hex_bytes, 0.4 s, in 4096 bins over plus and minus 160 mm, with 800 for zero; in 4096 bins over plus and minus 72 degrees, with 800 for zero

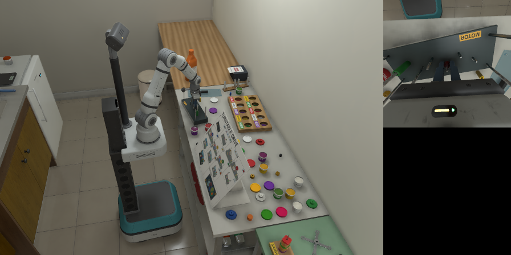R 40 1395 1797, 1 100 1, -24 -1 97, 14. Base. Camera 1462, 1 67 74, 100 -1 0

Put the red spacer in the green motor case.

7F880083B800800800E91800800800
